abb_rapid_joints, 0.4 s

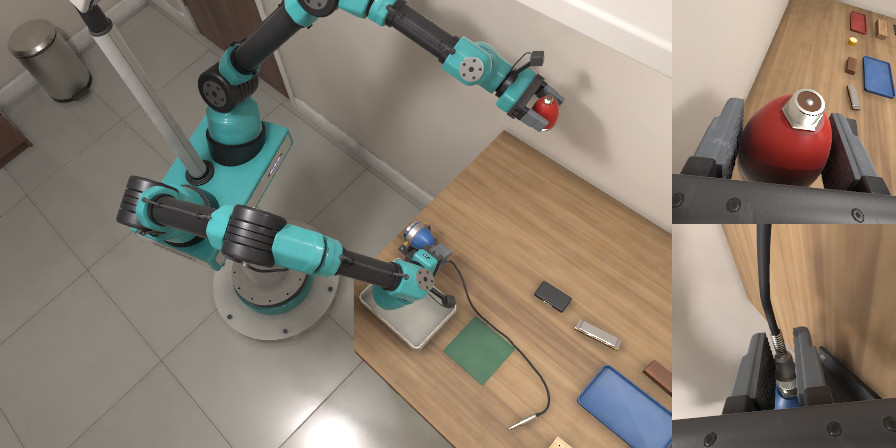R joints -4 58 78 67 42 -32, 733 -10 62, 28 85 -45, -16 -42 -89, 18. L joints -3 39 73 21 1 136, 870 279 328, 92 -18 -35, -20 -98 -1, 60. Camera 952 -580 1396, -33 36 -87, 89 42 -16
T_ROB_R: MoveAbsJ [-3.9,58.2,77.8,67.1,42.2,-31.8], vmax, fine, tool0;
T_ROB_R: g_MoveTo 18.1;
T_ROB_L: MoveAbsJ [-2.7,39.2,73.2,21.5,1.0,136.5], vmax, fine, tool0;
T_ROB_L: g_MoveTo 60.3;

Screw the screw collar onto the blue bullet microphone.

T_ROB_R: MoveAbsJ [-8.6,56.6,78.5,46.6,34.9,-10.9], vmax, fine, tool0;
T_ROB_R: g_MoveTo 0.1;
T_ROB_L: MoveAbsJ [-2.7,39.1,73.2,21.6,0.9,136.4], vmax, fine, tool0;
T_ROB_L: g_MoveTo 50.3;
